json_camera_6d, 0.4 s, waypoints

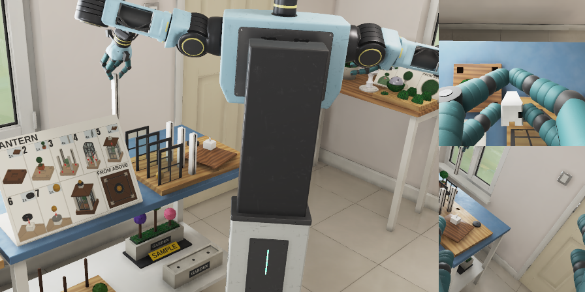R 487 -317 1845, -94 -7 33, 27 -73 63, 112, tips 19 -66 131, 19 66 131, -19 66 131, -19 -66 131. L -377 -260 1833, -36 66 66, 73 -23 64, 0, tips 19 4 131, 19 -9 131, -19 -16 131, -19 16 131. Base. Camera 879, 5 -91 -41
{"right": {"position": [0.487, -0.317, 1.845], "rotation": [-0.201, -0.678, -0.707, 0.272, -0.732, 0.625], "gripper": 0.112, "thumb": [0.019, -0.066, 0.131], "index": [0.019, 0.066, 0.131], "middle": [-0.019, 0.066, 0.131], "ring": [-0.019, -0.066, 0.131]}, "left": {"position": [-0.377, -0.260, 1.833], "rotation": [-0.572, -0.718, 0.396, 0.735, -0.234, 0.637], "gripper": 0.000, "thumb": [0.019, 0.004, 0.131], "index": [0.019, -0.009, 0.131], "middle": [-0.019, -0.016, 0.131], "ring": [-0.019, 0.016, 0.131]}, "base": [0.000, 0.000, 0.000]}

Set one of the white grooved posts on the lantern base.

{"right": {"position": [0.486, -0.317, 1.845], "rotation": [-0.201, -0.679, -0.706, 0.272, -0.731, 0.626], "gripper": 0.112, "thumb": [0.019, -0.066, 0.131], "index": [0.019, 0.066, 0.131], "middle": [-0.019, 0.066, 0.131], "ring": [-0.019, -0.066, 0.131]}, "left": {"position": [-0.530, -0.193, 1.801], "rotation": [-0.574, -0.718, 0.393, 0.732, -0.235, 0.640], "gripper": 0.000, "thumb": [0.019, 0.002, 0.130], "index": [0.019, -0.005, 0.129], "middle": [-0.019, -0.011, 0.130], "ring": [-0.019, 0.011, 0.130]}, "base": [0.000, 0.000, 0.000]}
